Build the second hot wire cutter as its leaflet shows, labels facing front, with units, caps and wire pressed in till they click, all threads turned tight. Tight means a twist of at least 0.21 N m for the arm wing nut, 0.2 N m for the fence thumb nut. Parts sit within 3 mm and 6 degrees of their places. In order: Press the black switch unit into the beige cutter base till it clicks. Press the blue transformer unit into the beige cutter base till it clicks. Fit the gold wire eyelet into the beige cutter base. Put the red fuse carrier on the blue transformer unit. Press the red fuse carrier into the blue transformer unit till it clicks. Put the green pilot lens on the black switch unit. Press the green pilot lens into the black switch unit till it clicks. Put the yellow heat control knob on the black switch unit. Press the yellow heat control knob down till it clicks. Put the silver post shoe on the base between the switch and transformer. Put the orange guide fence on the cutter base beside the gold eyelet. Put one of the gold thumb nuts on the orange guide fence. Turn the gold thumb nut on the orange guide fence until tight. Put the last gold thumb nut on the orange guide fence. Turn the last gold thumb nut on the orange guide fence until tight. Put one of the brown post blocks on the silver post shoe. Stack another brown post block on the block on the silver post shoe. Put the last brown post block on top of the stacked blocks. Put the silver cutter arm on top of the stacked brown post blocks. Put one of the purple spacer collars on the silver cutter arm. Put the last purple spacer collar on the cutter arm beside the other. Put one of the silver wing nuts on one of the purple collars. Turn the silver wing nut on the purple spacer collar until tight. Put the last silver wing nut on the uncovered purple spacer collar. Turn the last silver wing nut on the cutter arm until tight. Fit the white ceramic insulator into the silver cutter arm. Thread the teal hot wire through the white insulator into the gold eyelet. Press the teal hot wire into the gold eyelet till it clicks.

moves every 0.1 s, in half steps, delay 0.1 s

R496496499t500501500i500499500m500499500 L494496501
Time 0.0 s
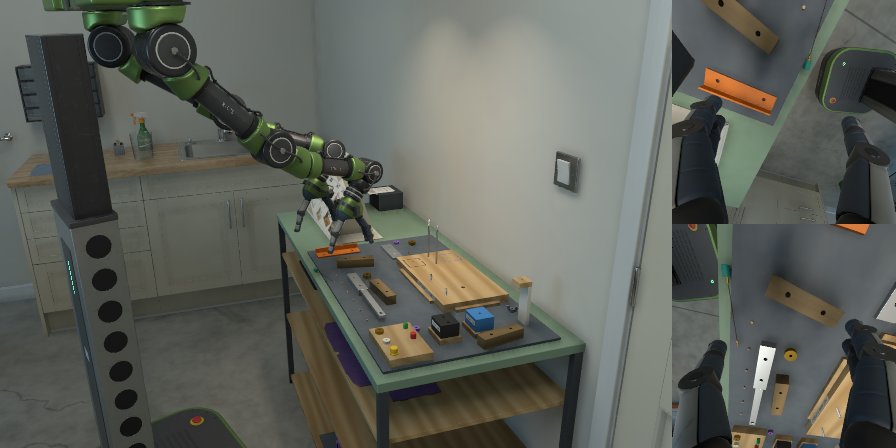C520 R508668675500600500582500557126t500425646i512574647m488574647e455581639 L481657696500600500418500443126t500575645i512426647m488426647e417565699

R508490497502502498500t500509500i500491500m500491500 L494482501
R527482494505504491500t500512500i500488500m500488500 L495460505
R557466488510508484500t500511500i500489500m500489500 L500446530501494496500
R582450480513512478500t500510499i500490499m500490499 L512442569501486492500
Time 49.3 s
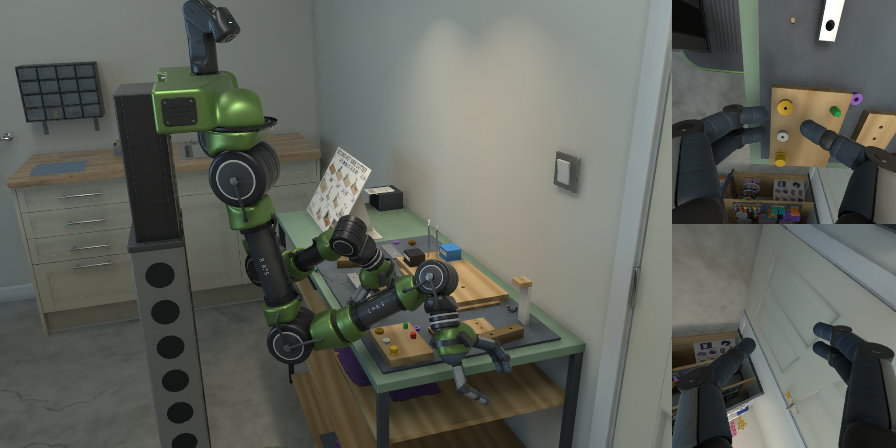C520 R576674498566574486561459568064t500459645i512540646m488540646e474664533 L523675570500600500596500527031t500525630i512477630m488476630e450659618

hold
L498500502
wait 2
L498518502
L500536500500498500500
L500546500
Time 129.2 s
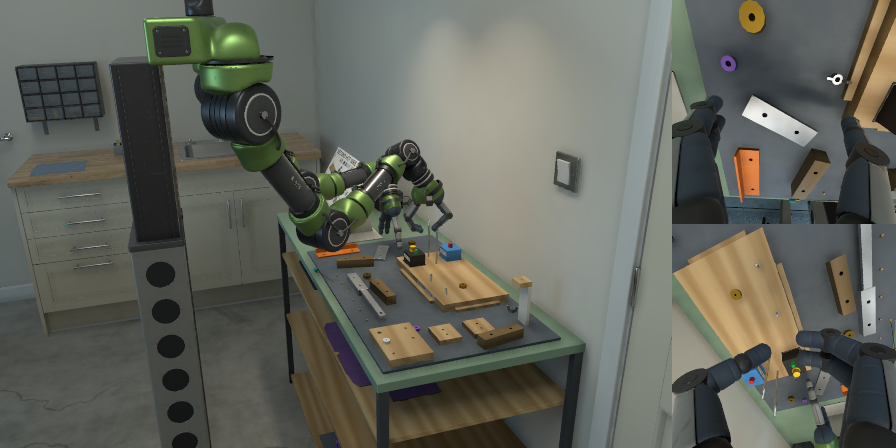C520 R562646639500600500400500499025t500479630i512520630m488520631e490619577 L543677711500600500528500404126t500575646i512427646m488426646e469618676

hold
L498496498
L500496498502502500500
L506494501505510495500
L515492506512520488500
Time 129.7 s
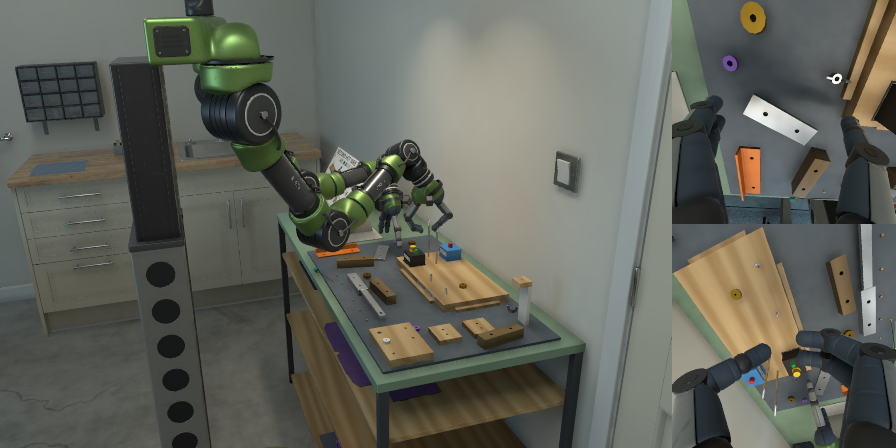C520 R562646639500600500400500499025t500479630i512520630m488520631e490618577 L543676711500600501527500404126t500574646i512427646m488426646e469618676

L528488514521534479500
L537486521530546471500
L542482522536554467500
L543478520538558466500
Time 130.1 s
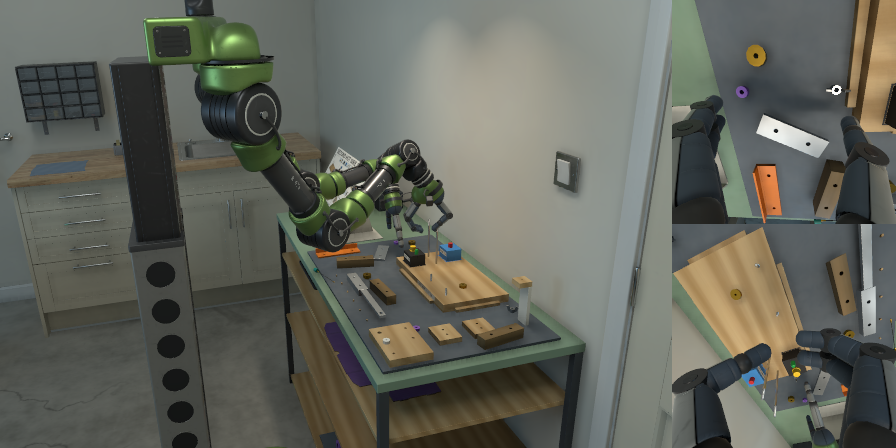C520 R562646639500600500400500499025t500479630i512520630m488520631e490619577 L549675715515598512507511401126t500574646i512427646m488426647e469619675

L542474514538560468500
L542470510536562471500
L539468507536564473500
L537466503537564475500
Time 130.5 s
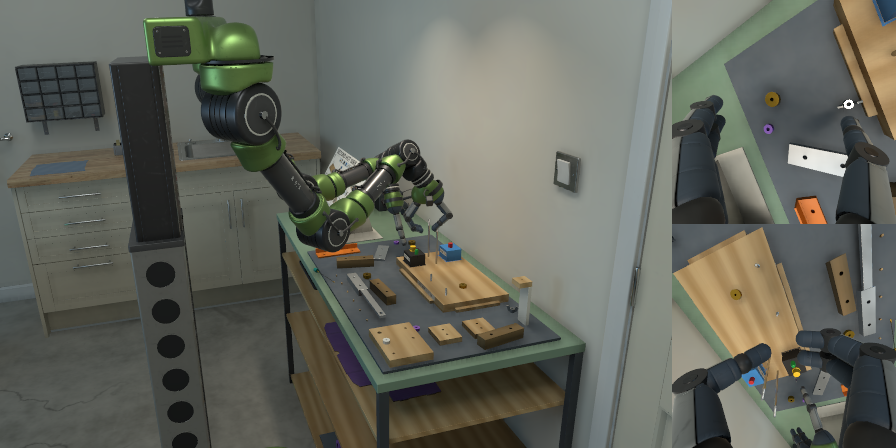C520 R562646639500600500400500499025t500479630i512520630m488520631e490619577 L557670718540589523476534409126t500574646i512427646m488426647e468620672

L534466495537564479500
L531466490538564480500
L526466484536566483500
L524466482536566485500
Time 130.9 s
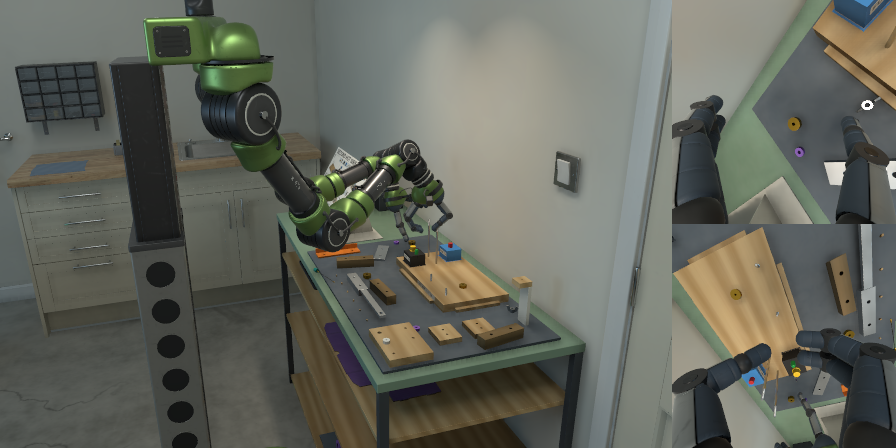C520 R562646639500600500400500499025t500479630i512520630m488520631e490618577 L564664718560577522451557434126t500574646i512427646m488426647e467622670

L517466479537568489500
L513468476537568491500
L506470473537568493500
L502474471536568497500
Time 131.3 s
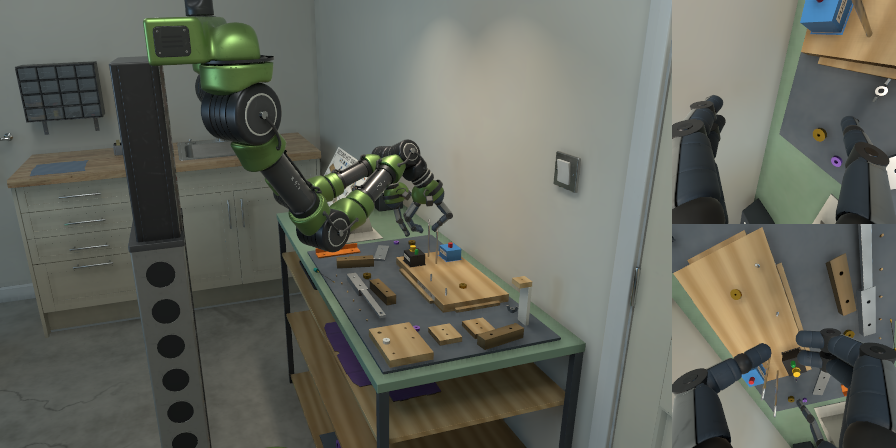C520 R562646639500600500400500499025t500479630i512520630m488520631e490618577 L567659714572569511436571472126t500574646i512427646m488426647e466623668

L498476470536568499500
L492478471536568501500
L486480470537568505500
L482482470537568507500
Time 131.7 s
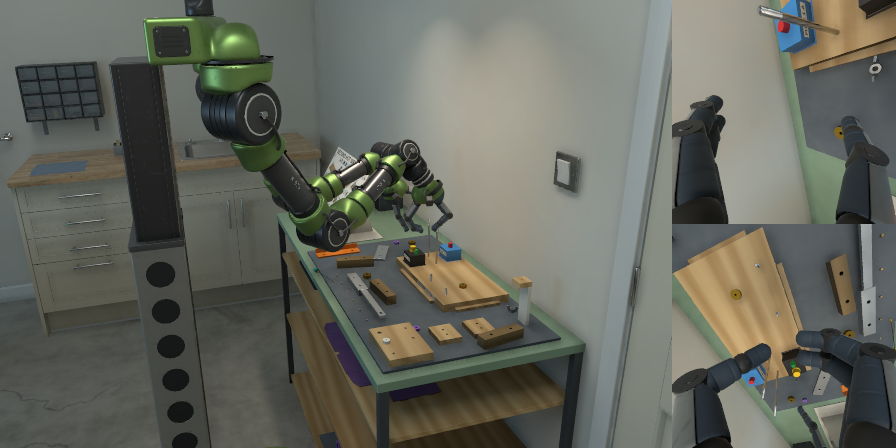C520 R562646639500600500400500499025t500479630i512520630m488520631e490618577 L567655709574567495434573516126t500574646i512427646m488426647e465624666

L476484473536568511500
L471488478536566513500
L465488481536566515500
L461490483537566517500
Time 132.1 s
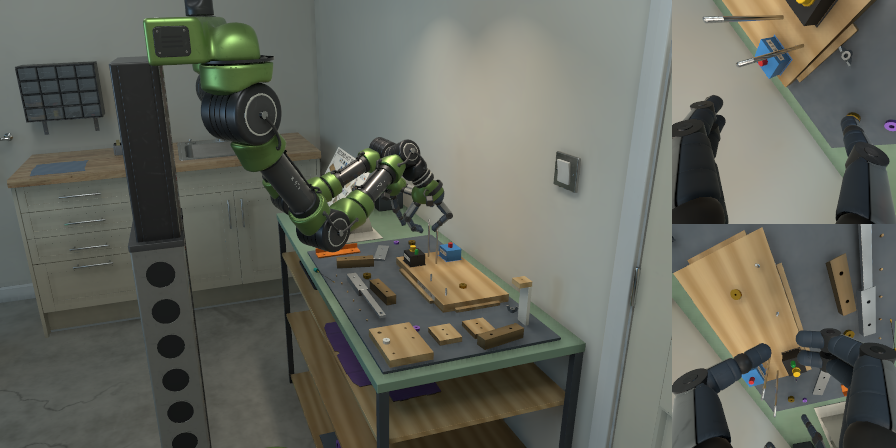C520 R562646639500600500400500499025t500479630i512520630m488520631e490618577 L563653705564575482445561556126t500574646i512427646m488426647e464625664

L456490488535564521500
L452490493536564525500
L447490497536562527500
L444488502536562529500
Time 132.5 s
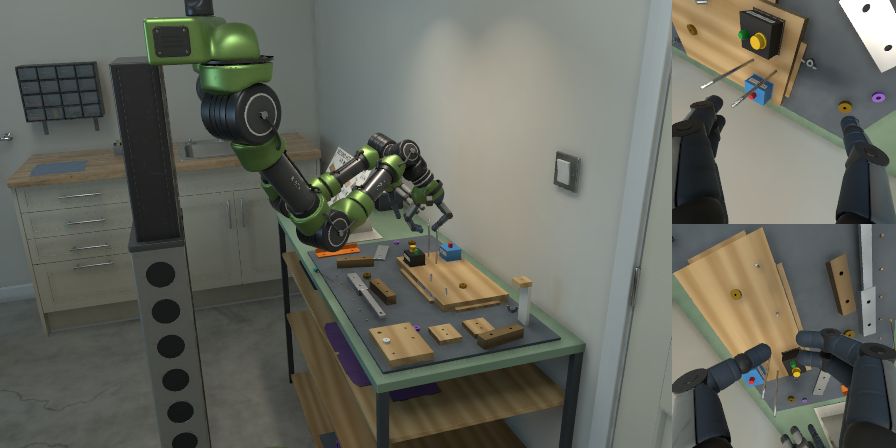C520 R562646639500600500400500499025t500479630i512520630m488520631e490618577 L555652703546586478466540585126t500574646i512427646m488426647e463626663

L441484508537560531500
L437482513537558535500
L436482517536558537500
L434490520536554539500
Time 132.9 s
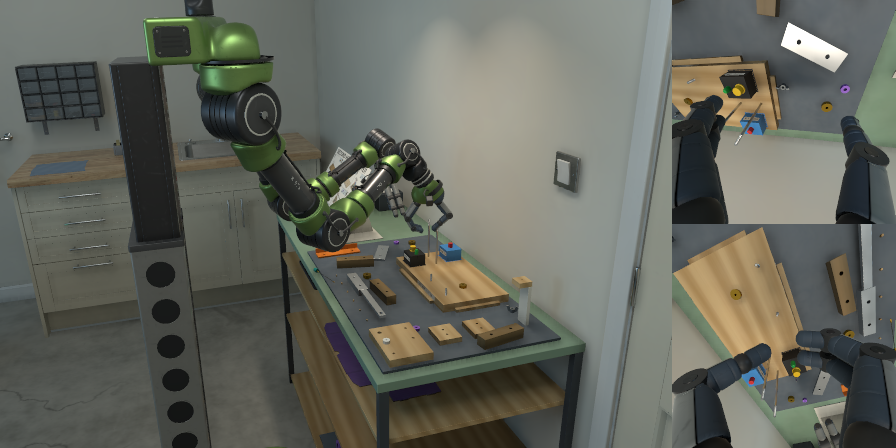C520 R562646639500600500400500499025t500479630i512520630m488520631e490618578 L544650705521597486495515599126t500574646i512427646m488426647e461627661

L446526518529544532500
L463570511520530523500
L479608505510516513500
L490622501
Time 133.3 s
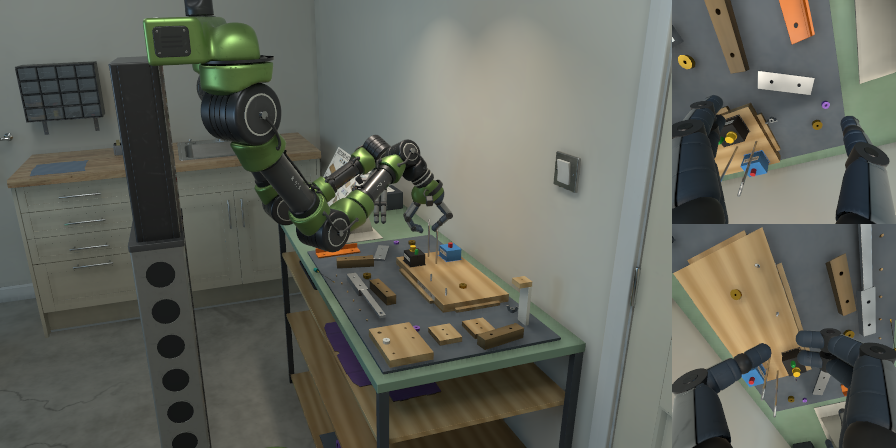C520 R562646639500600500400500499025t500479630i512520630m488520631e490618578 L535656709501600499518501598126t500574646i512427646m488426647e458629658

L496612499
L498588498
L497552496
hold
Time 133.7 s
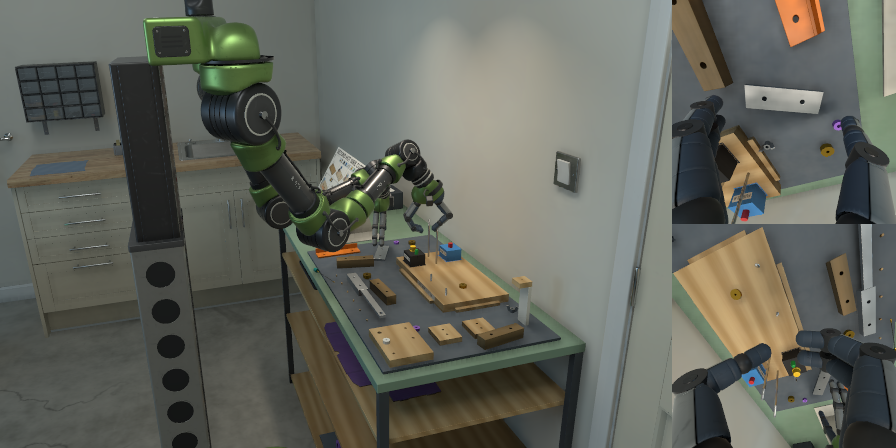C520 R562646639500600500400500499025t500479630i512520630m488520631e490618578 L534675709500600500520500598126t500574646i512427646m488426647e453631656

L499504496
hold
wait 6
L500516498
L499534496
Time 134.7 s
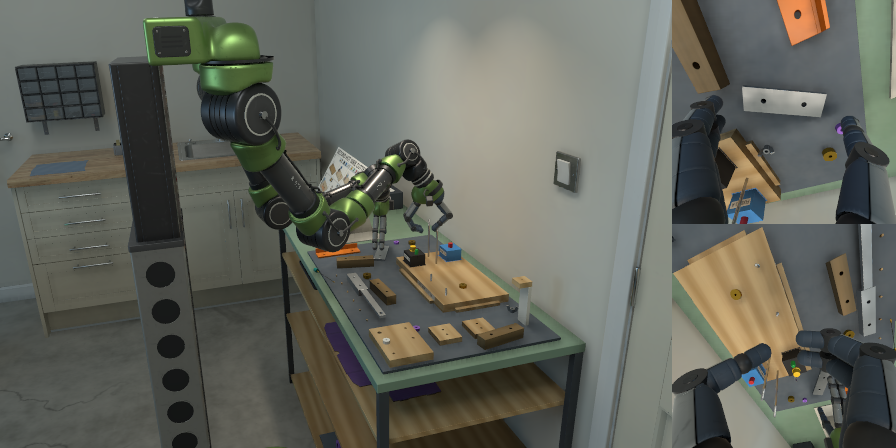C520 R562646639500600500400500499025t500479630i512520630m488520631e490618578 L534676709500600500520500598126t500574646i512427646m488426647e453631655

L499544496
L499542496
L498538498
L498532498
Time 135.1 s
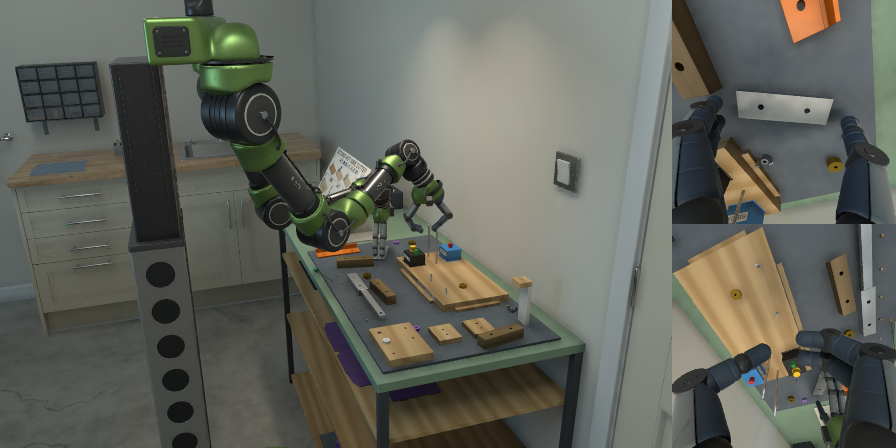C520 R562646639500600500400500499025t500479630i512520630m488520631e490618578 L535683709500600500520500598126t500574646i512427646m488426647e452631655

L498520498
hold
hold
hold
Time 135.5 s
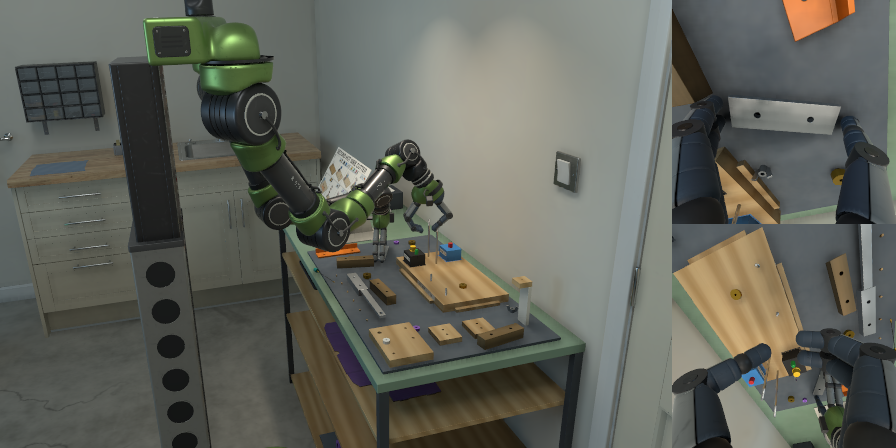C520 R562646639500600500400500499025t500479630i512520630m488520631e490618578 L535687709500600500520500598126t500574646i512427646m488426647e452631655

Lt500496500i500505500m500505500
hold
Lt500496500i500505500m500505500
Lt500496500i500505500m500504500
Lt500496500i500505500m500505500
Li500502500
Lt500501500m500499500
L498498498t500495501i500504501m500503501
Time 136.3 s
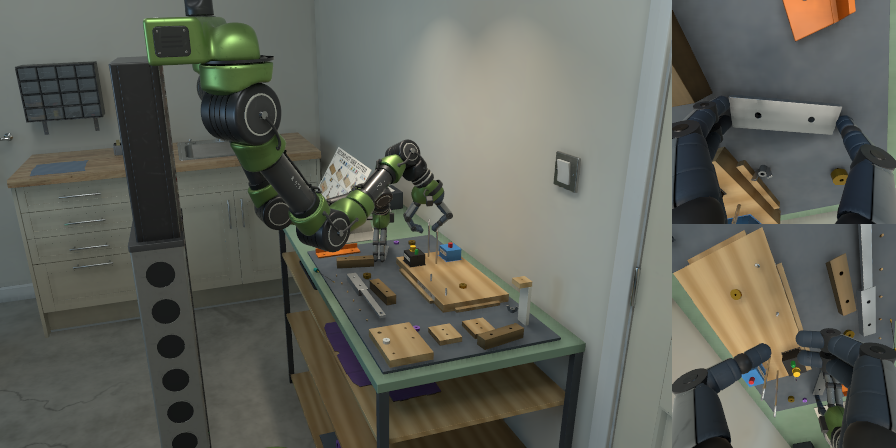C520 R562646639500600500400500499025t500479630i512520630m488520631e490618578 L535687709500600500520500598117t500569645i512434646m488434647e452631655

Lt500489503i500509502m500507502
Lt500484503i500512502m500512502
Lt500486503m500511502
Lt500486503i500512502m500511502
Li500512502
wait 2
L497488496
L497474496
L500442498
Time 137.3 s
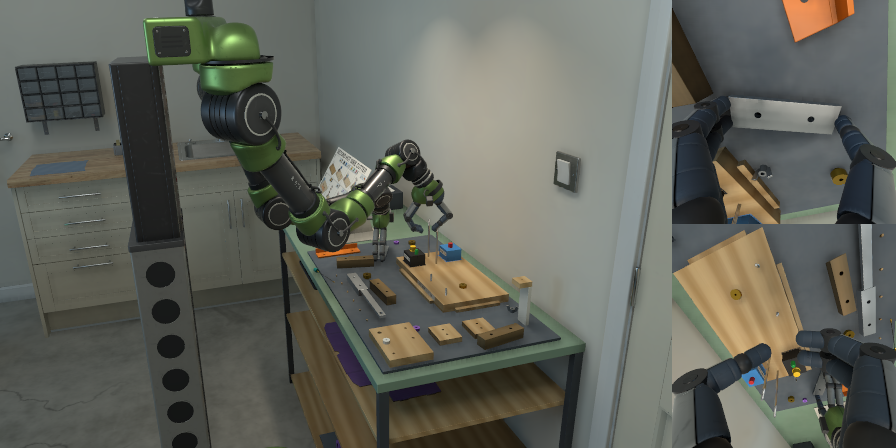C520 R562646639500600500400500499025t500479630i512520630m488520631e490618578 L534687709500600500520500598115t500567646i512435647m488435647e452631655

L500412498
L500384498
L501372496
L513370492495494495500
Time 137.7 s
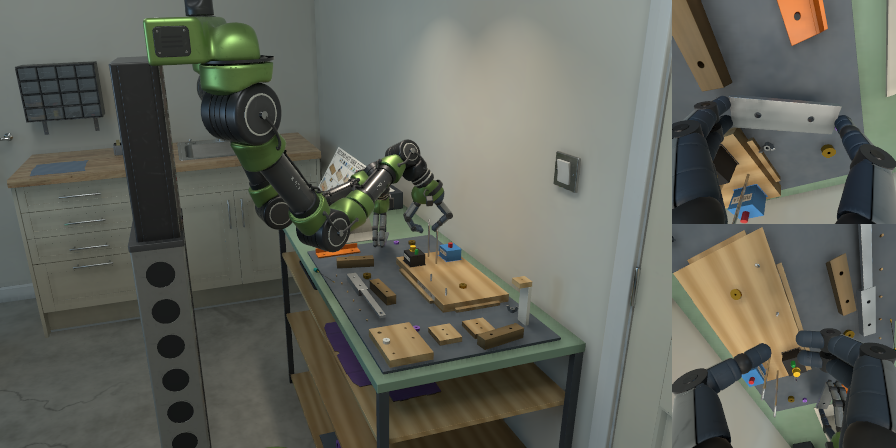C520 R562646639500600500400500499025t500479630i512520630m488520631e490618578 L534672709500600500520500598115t500567646i512435647m488435647e453631655

L526378484490484487500
L549412473480470475500
L570446464473458464500
L581472460466452458500
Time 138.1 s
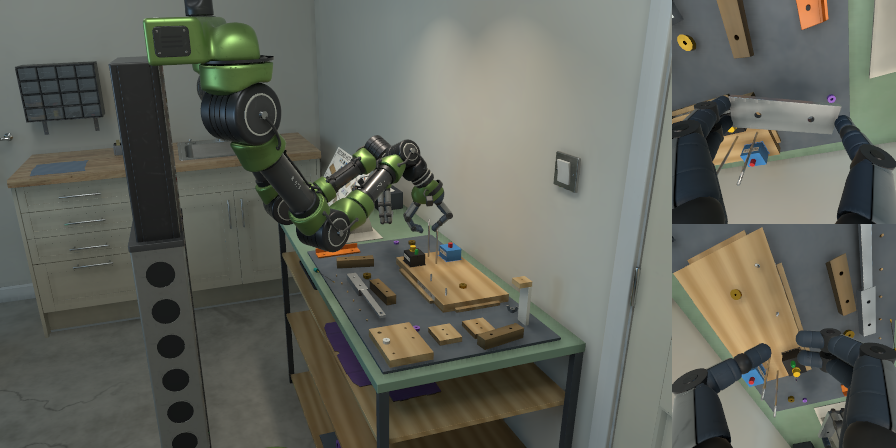C520 R562646639500600500400500499025t500479630i512520630m488520631e490618578 L540653706511599493509506599114t500567646i512435647m488435647e459629658

L583482460464448459500
L582480464464446461500
L578480469462444463500
L577474473463442465500
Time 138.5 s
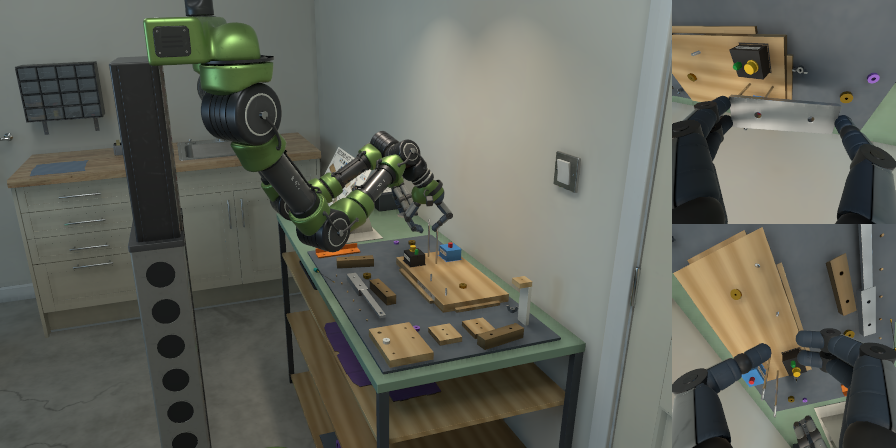C520 R562646639500600500400500499025t500479630i512520630m488520631e490618578 L556650699538590481482528594114t500567646i512435647m488435647e463626660

L573474475461442467500
L568472480461442469500
L563472485460440471500
L559470490460440475500
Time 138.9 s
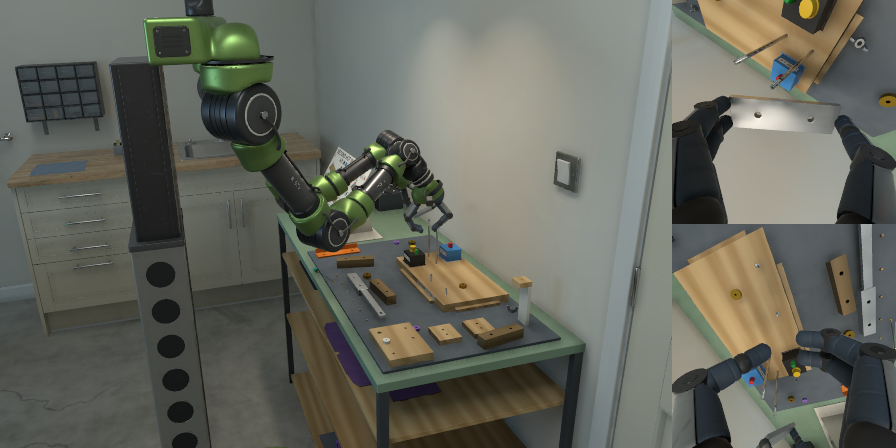C520 R562646639500600500400500499025t500479630i512520630m488520631e490618578 L570645695562576479460553574114t500567646i512435647m488435647e467624661

L556472494459438480500
L550472497459438482500
L544476500458438486500
L539478503458438488500
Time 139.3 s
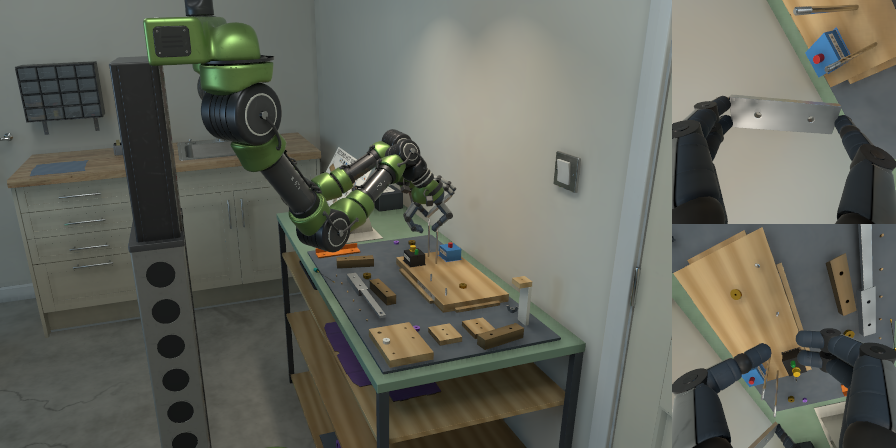C520 R562646639500600500400500499025t500479630i512520630m488520631e490618577 L580641695577563489446574540114t500567646i512435647m488435647e471622662

L535480503456438490500
L527484504457436494500
L523486503457436498500
L517492504458436502500
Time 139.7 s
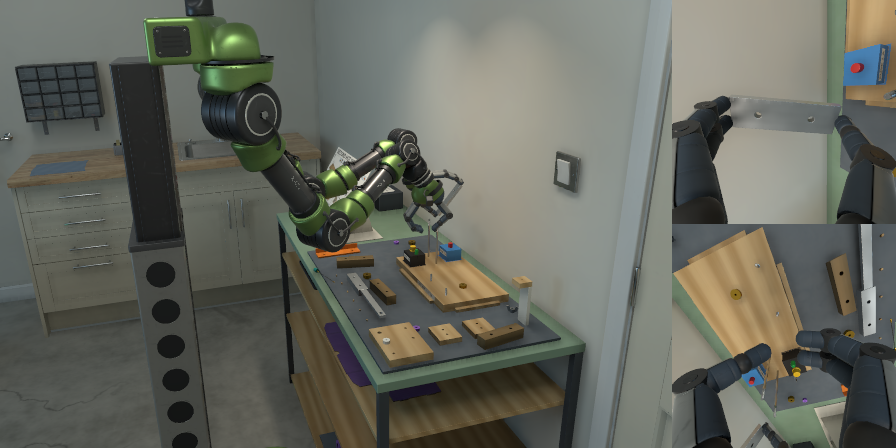C520 R562646639500600500400500499025t500479630i512520630m488520631e490619577 L586637696582557504443582497114t500567646i512435647m488435647e474619663

L512496502456438504500
L506498499456438506500
L501500496457438508500
L497502492457438512500
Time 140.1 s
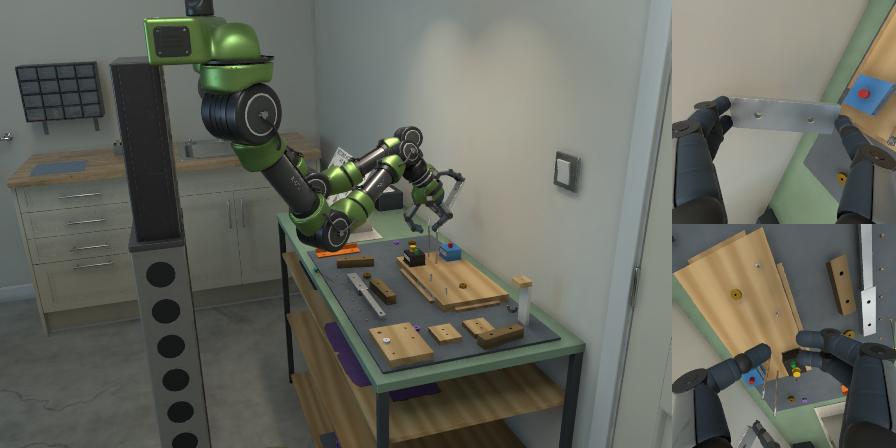C520 R562646639500600500400500499025t500479630i512520630m488520631e490619577 L588637697576563518449574456114t500567646i512435647m488435647e478617664

L492504489458440516500
L488506484458440520500
L483504480459440522500
L478504475457442524500
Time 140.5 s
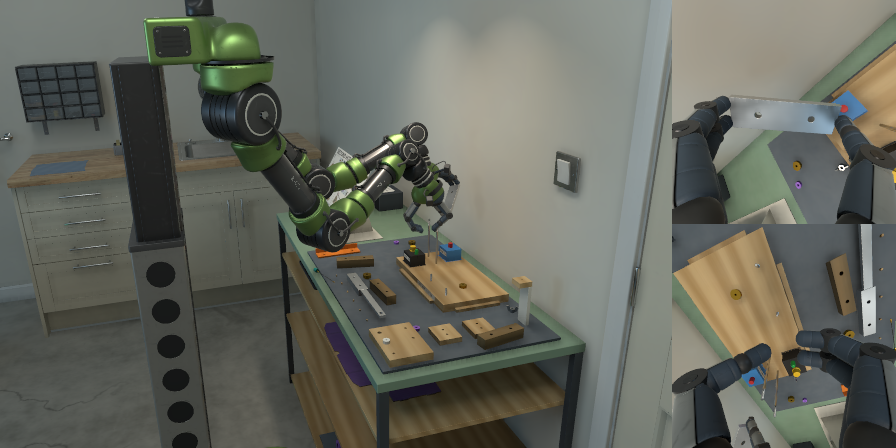C520 R562646639500600500400500499025t500479630i512520630m488520631e490619577 L587639696560575526466554423114t500567646i512435647m488435647e482614665

L473502469458442528500
L471500464458444532500
L468498460460444534500
L465494454461446536500
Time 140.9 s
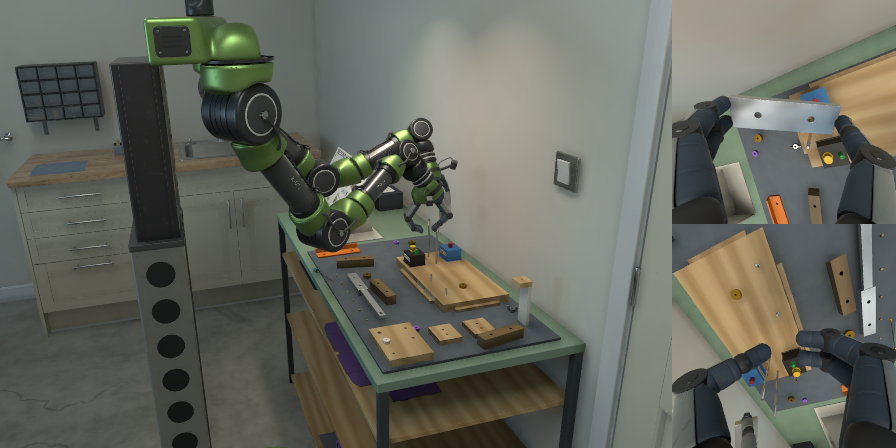C520 R562646639500600500400500499025t500479630i512520630m488520631e490619577 L582640691537590522490528405114t500567646i512435647m488435647e485611665

L463492451461448540500
L462496449462450542500
L465506451465454539500
L475526465478468527500
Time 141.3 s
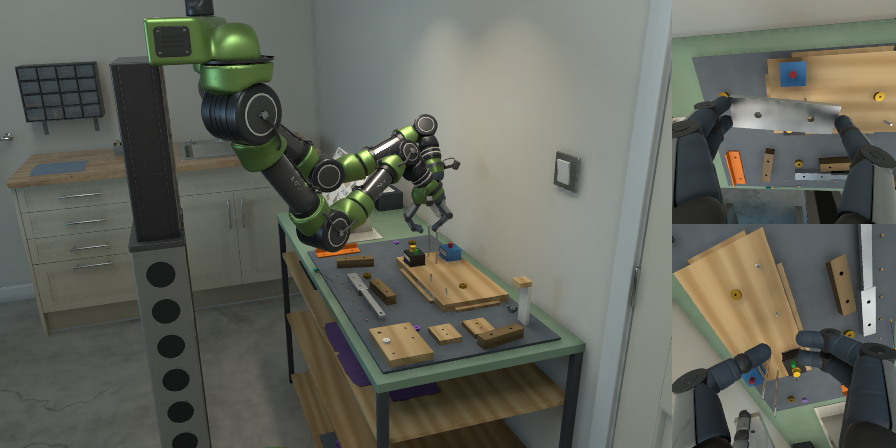C520 R562646639500600500400500499025t500479630i512520630m488520631e490619577 L576640682509599507517506402114t500567646i512435647m488435647e489607666

L485538482488484514500
L493532493
hold
L498504498
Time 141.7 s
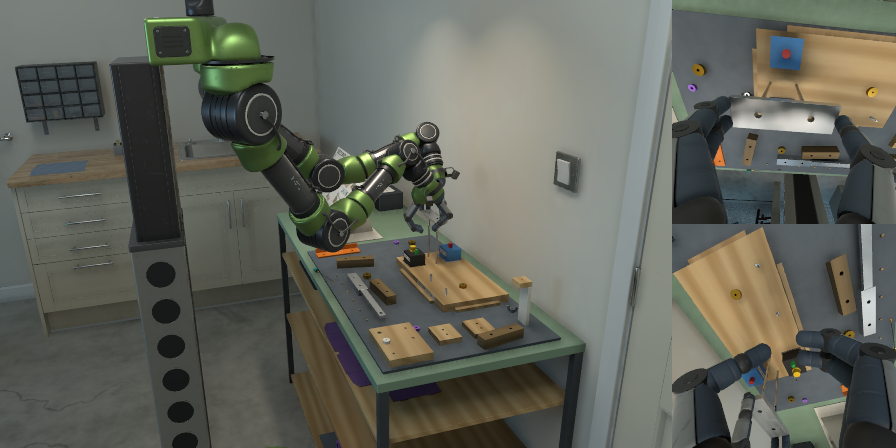C520 R562646639500600500400500499025t500479630i512520630m488520631e490619577 L573646679500600500527500404114t500567646i512435647m488435647e489607666

hold
hold
L500504500500498502500
L500510502499498504500
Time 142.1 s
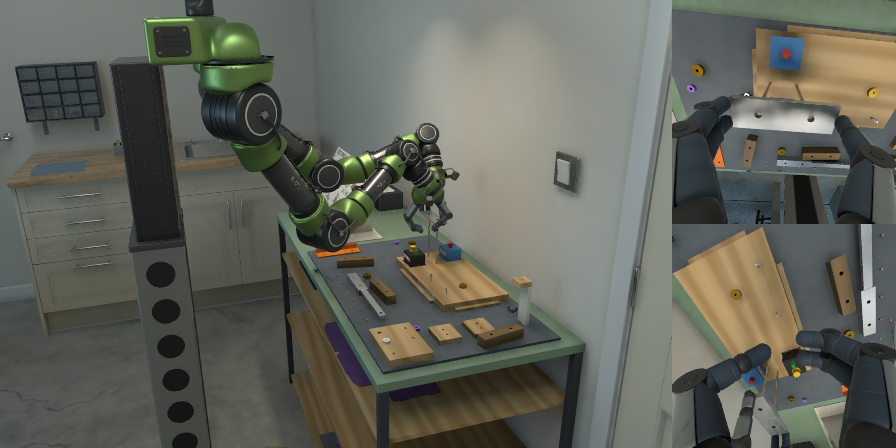C520 R562646639500600500400500499025t500479630i512520630m488520631e490619577 L573646679500600500527500404114t500567646i512435647m488435647e488607666

hold
L500504500
L500504498
L497508496
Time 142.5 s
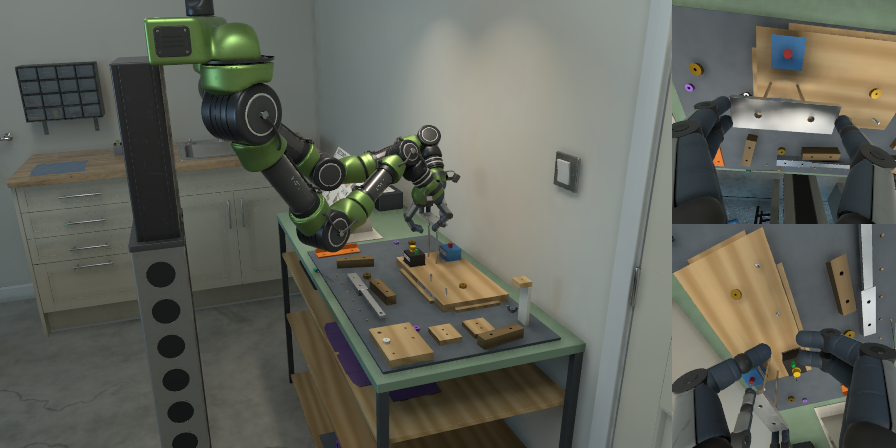C520 R562646639500600500400500499025t500479630i512520630m488520631e490619577 L573648679498600499528500404114t500567646i512435647m488435647e489606667

L497512496
L497514496
L498510498
hold
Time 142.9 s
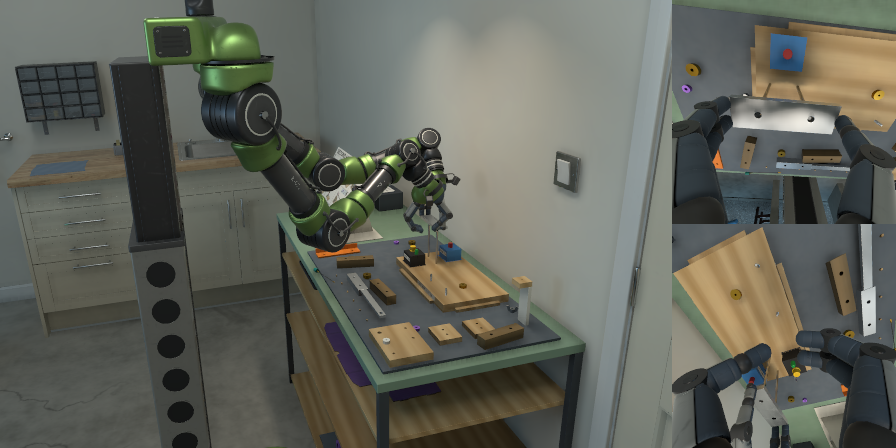C520 R562646639500600500400500499025t500479630i512520630m488520631e490619577 L573650679498600499528500404114t500567646i512435647m488435647e489606667

hold
hold
L497502496
L497510496
L497516496
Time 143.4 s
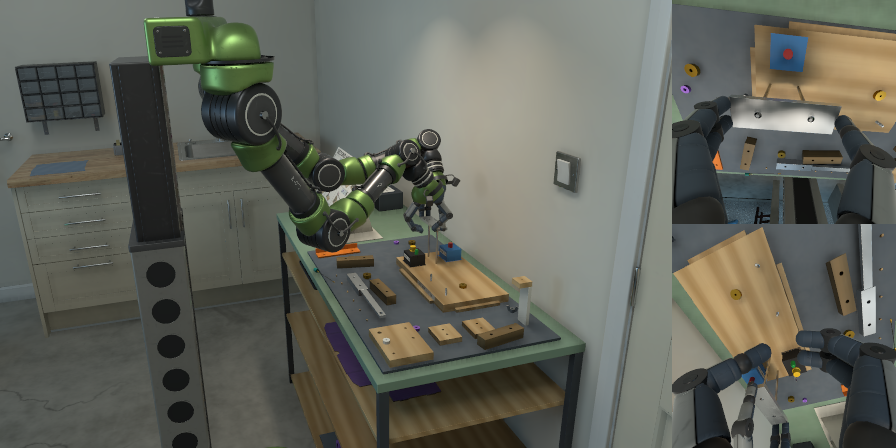C520 R562646639500600500400500499025t500479630i512520630m488520631e490619577 L573651679498600499528500404114t500567646i512435647m488435647e489607667

L498518498
L498516498
L498516498
hold
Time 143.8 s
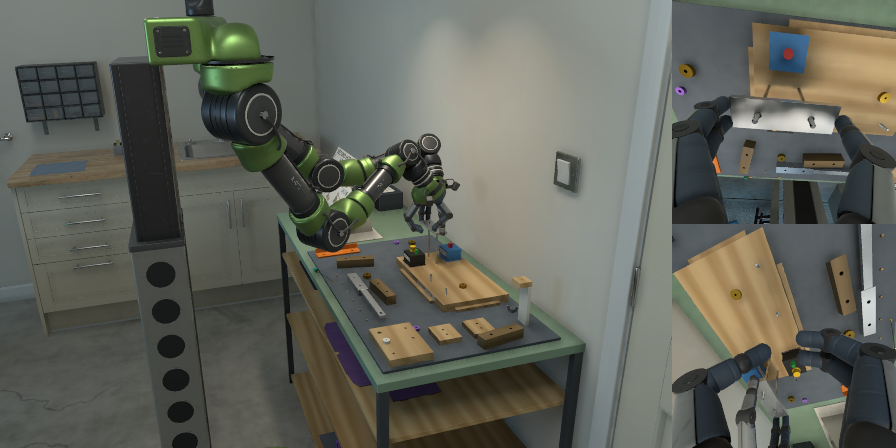C520 R562646639500600500400500499025t500479630i512520630m488520631e490619577 L573655679498600499528500404114t500567646i512435647m488435647e489607666

hold
hold
hold
L498510498
L498522498501500496500
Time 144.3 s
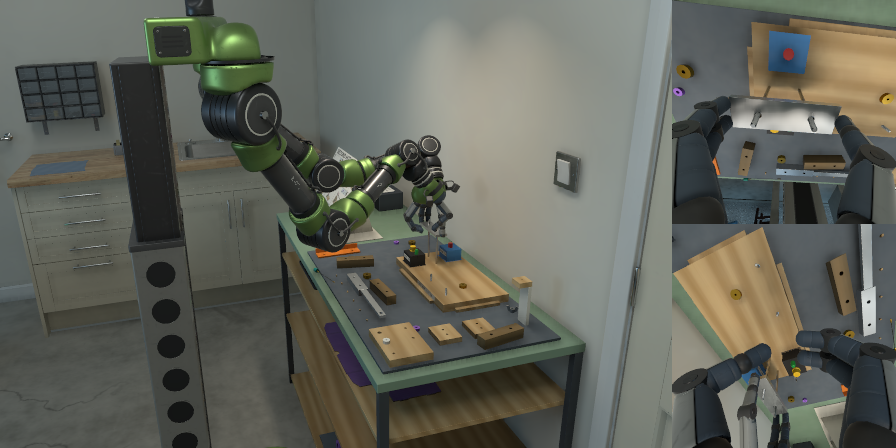C520 R562646639500600500400500499025t500479630i512520630m488520631e490619577 L573656679498600499528500404114t500567646i512435647m488435647e488607666

L495536497505500481500
L493542495511500464500
L489548495515500451500
L489548495517500447500
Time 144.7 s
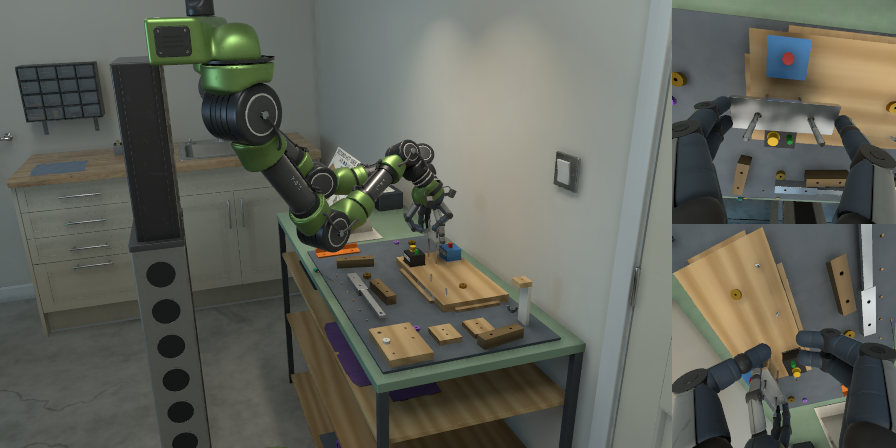C520 R562646639500600500400500499025t500479630i512520630m488520631e490619577 L573662679511599503528500404114t500567646i512435647m488435647e483612665

L490554497515500449500
L491558495514500454500t500492499i500506500m500508500
L493564497510500468500t500494499i500505500m500506500
L495554497t500506497i500499498m500498498
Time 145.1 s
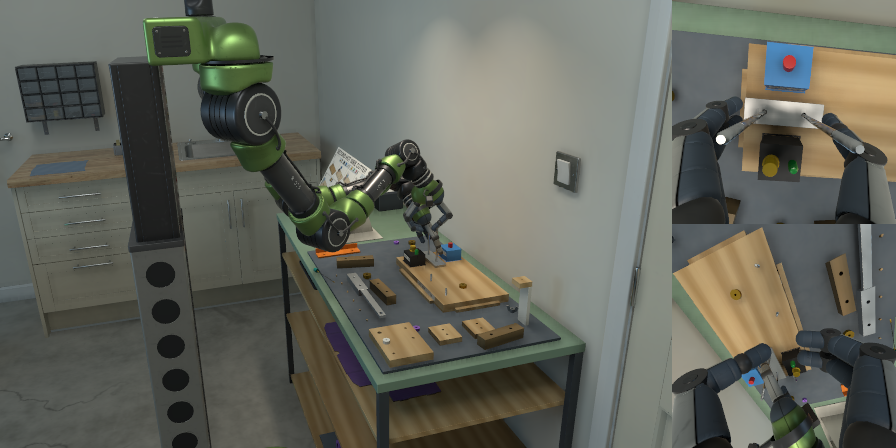C520 R562646639500600500400500499025t500479630i512520630m488520631e490618577 L572672679539591511527500404087t500551648i512448648m488447649e467625659

Lt500504497i500500498m500499498
Lt500503498i500501499m500499499
Li500503499m500502499
Lt500496500i500505500m500504500
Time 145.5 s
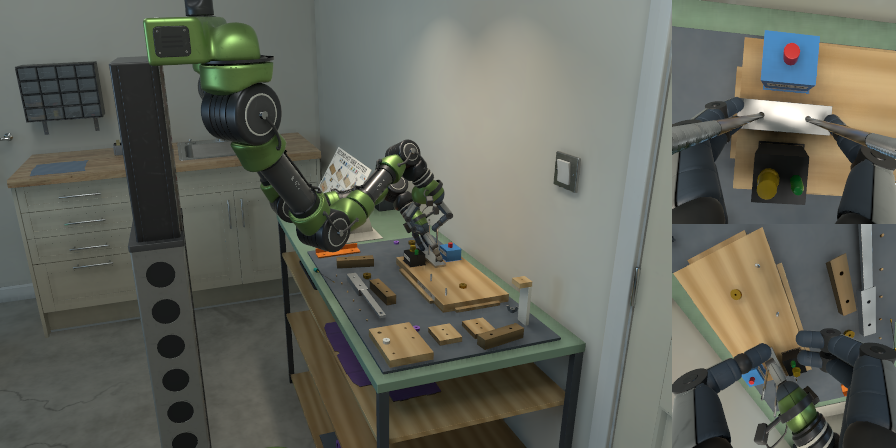C520 R563646639500600500400500499025t500479630i512520630m488520631e490618577 L572677679543590513528500404089t500554646i512449647m488447647e463627658

Lt500495500i500505500
Li500505500m500504500
Lt500496500i500505498m500504500
Lt500495500i500505496m500504500
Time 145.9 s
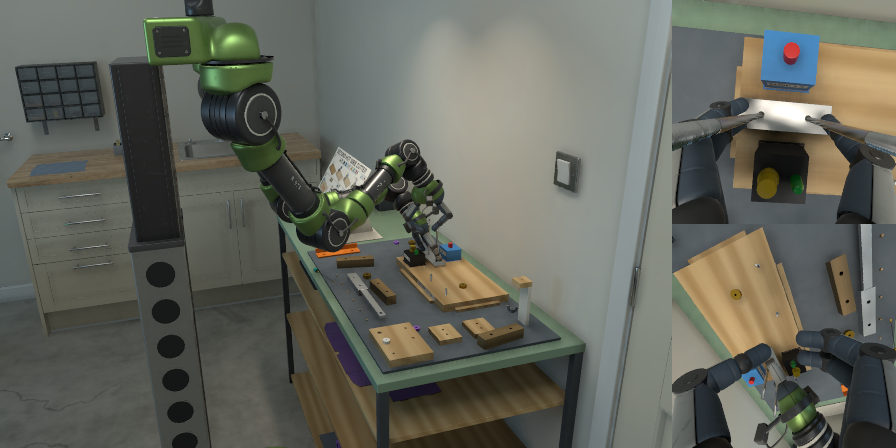C520 R562646639500600500400500499025t500479630i512520630m488520631e490618578 L572677679543590513528500404080t500550646i512454647m488451647e463627657

Lt500495499i500506493m500505500
Lt500495497i500505493m500505498
Lt500495495i500504494m500505497
Lt500495493i500504493m500505494
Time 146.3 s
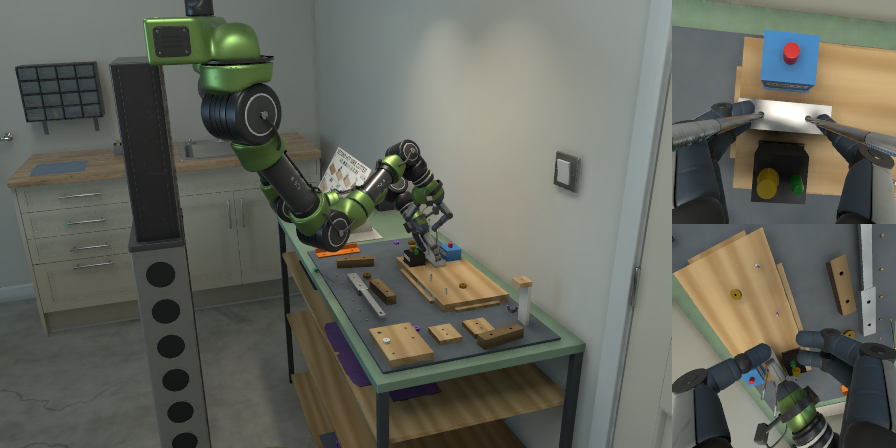C520 R562646639500600500400500499025t500479630i512520630m488520631e490618577 L572677679543590513528500404067t500544644i512462639m488457646e463627658

Lt500495493i500504493m500504493
Lt500501501i500497504m500501497
R504492483500504500500 Lt500511507i500489512m500489505
R511484462502510500500 L498496498t500519508i500474513m500481506
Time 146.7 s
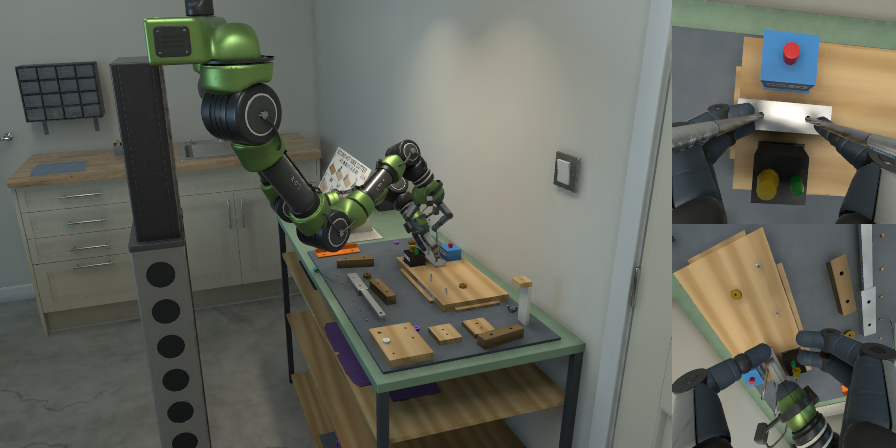C520 R563646639500600500400500499025t500479630i512520630m488520631e490618577 L573678679543590512527500404063t500542639i512461637m488461640e463627658

R522470430504518499500 L498488498t500524504i500476507m500474505
R533460402504526501500 L500476498t500520502i500476501m500477502
R540452385504532501500 L500454498t500515499i500487499
R543450379504534501500 L499438496
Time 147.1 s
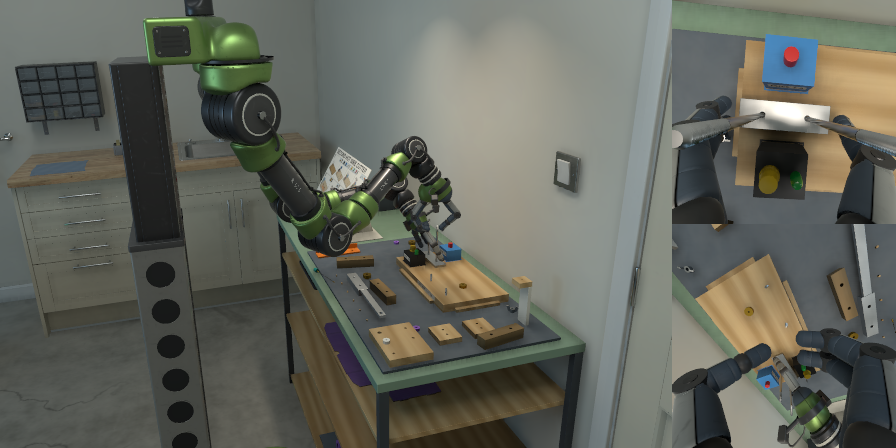C520 R567641627500600502401500510024t500479630i512520630m488520631e492620574 L572675679543590512527500404118t500568646i512432647m488432647e463627658

R543448377506534501500 L498426498m500498500
R543448377506534501500 L498422498
R543448377504534501500 L498420498t500501500
R543448379504534501500 L500418498t500498500i500502500m500501500
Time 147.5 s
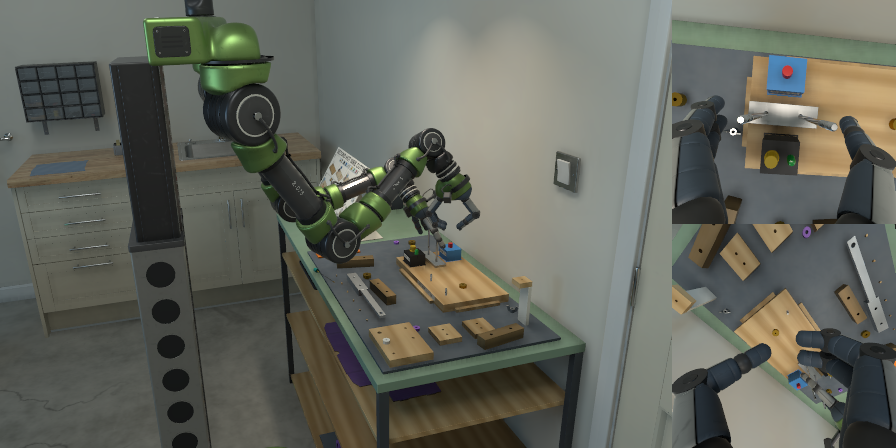C520 R575632606500600506405498531024t500479630i512520630m488520631e496621567 L572663679543589513527500404126t500573645i512428647m488428647e463626658

R537454394504530501500 L500410498t500489501i500510500m500510500
R530462413502524502500 L500398498t500487500i500512500m500512500
R518476443500516502500 L499386504504502499500t500488500i500511500m500511500
R508486471500508500500 L498380512510506497500t500489500i500511500m500510500
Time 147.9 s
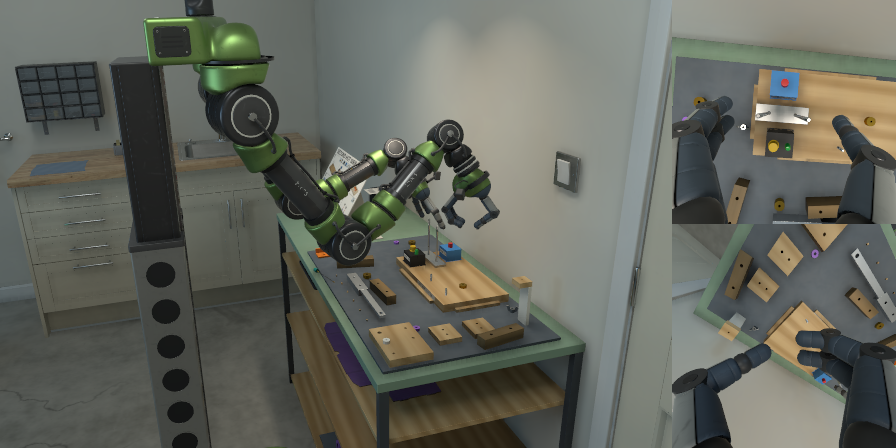C520 R581625588500600509411496546024t500479630i512520630m488520631e502619561 L573647679543589513527500404107t500562646i512439647m488438647e466625659

L499408535527514490500t500488500i500511500m500511500
L500450557544524484500t500488500i500511500m500511500
L498488571556534480500t500489497i500511498m500511499
L496506573562538481500t500489492i500511494m500511495
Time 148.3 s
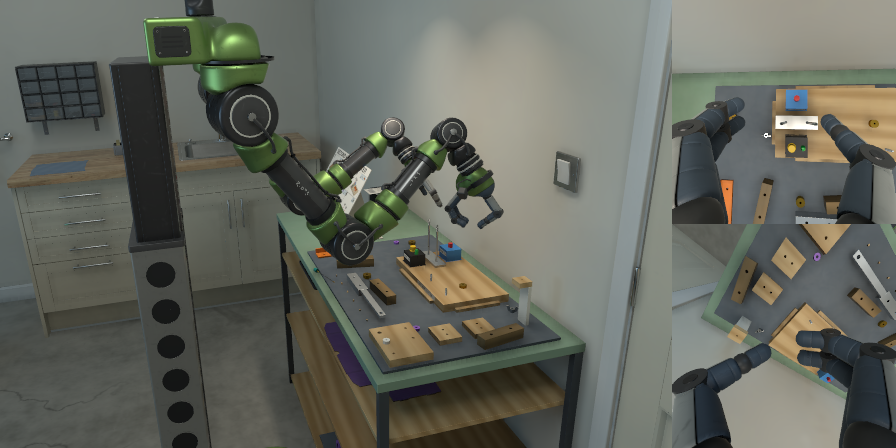C520 R582624586500600509413496548024t500479630i512520630m488520631e503619560 L573633686550583523518516403082t500549646i512451647m488450647e470622661

L494512570562540483500t500488487i500512489m500511491
L491512562563542487500t500487487i500513486m500513485
L486512555563544491500t500488491i500511489m500512488
L483510549564546495500t500489495i500511494m500511492
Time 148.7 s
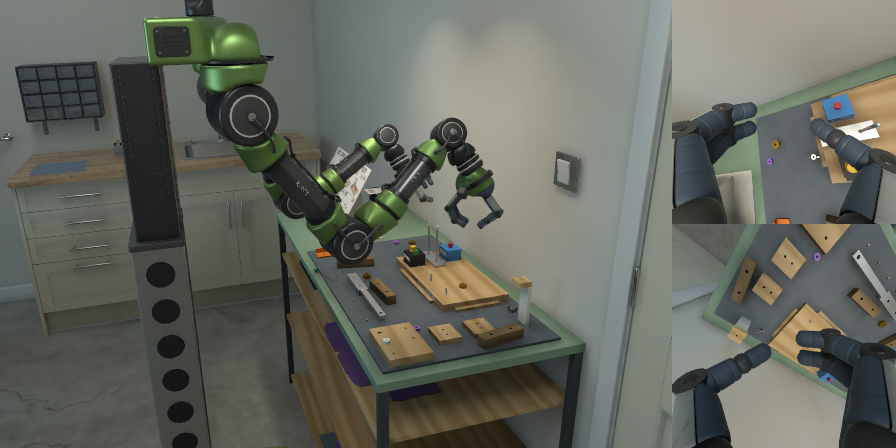C520 R582624586500600508413496548024t500479630i512520630m488520631e503619560 L573635699566566537498550413050t500534633i512467635m488466636e465625661

L480514541563548499500t500491498i500510498m500510497
L477514534559550504500t500488499i500512499m500511499
L472518528558550508500t500499499i500502499m500503499
L469520525556552510500t500496498i500502499m500502499
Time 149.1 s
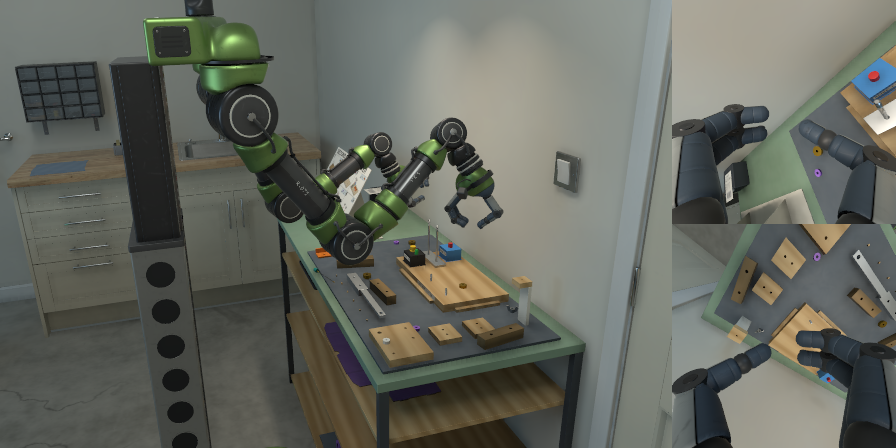C520 R582624586500600508413496548024t500479630i512520630m488520631e503619560 L569637706577552537477577441026t500522630i512479631m488478631e460628660

L464526519555552514500t500496500i500505500m500504500
L460528516553552517500t500496500i500505500
L455534510551554521500t500496501
L451536509550554525500t500500501i500501500m500501500
